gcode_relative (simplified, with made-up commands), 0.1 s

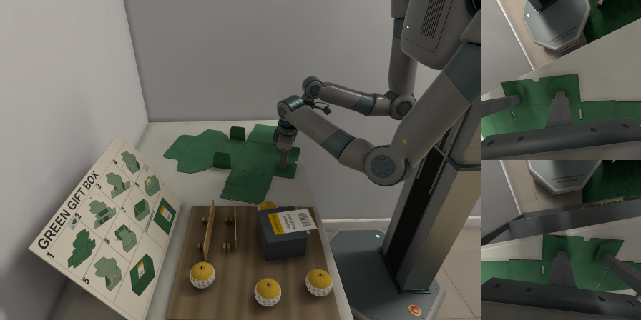R 434 -168 24, 30 9 -95, 28 95 17, 0. L 472 -44 22, 1 -18 -98, 27 95 -17, 0. Base. Camera 635 897 689, 0 -83 -56, -100 1 -1

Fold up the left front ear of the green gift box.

T2 G91 G1 X-0.1 Y0.3 Z0.1
